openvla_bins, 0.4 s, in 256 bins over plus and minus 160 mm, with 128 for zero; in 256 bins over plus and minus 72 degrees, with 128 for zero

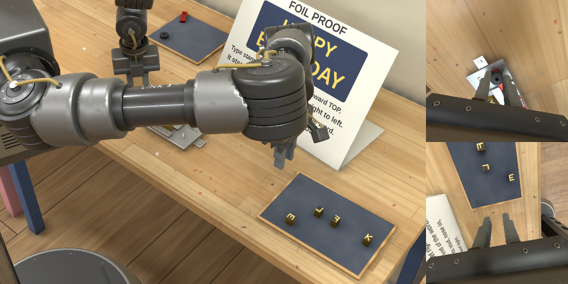R 147 34 1280, 0 71 71, -63 55 -55, 23. L -187 -131 1560, -1 70 71, 99 -12 12, 24. Base. Camera 1055, 1 -70 -71

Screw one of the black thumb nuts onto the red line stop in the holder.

128 128 128 128 128 128 53 128 128 128 128 192 192 1 128 128 128
